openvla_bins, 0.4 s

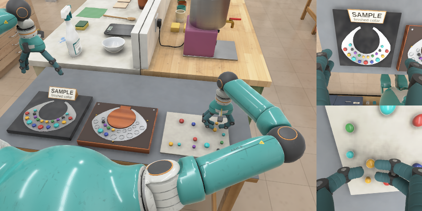R 241 90 988, -1 74 67, -98 -14 14, 17, tips 0 -17 130, 12 16 131, -12 16 131. L -457 -140 933, 0 74 67, 99 11 -11, 126, tips 0 75 145, 12 -74 147, -12 -74 147. Base. Camera 757, 0 -74 -67

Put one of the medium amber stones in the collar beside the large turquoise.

127 133 130 128 128 128 33 128 128 128 128 128 128 128 128 128 128 128 128 128 128 128 255 128 128 128 128 128 128 128 128 128 128 128 128
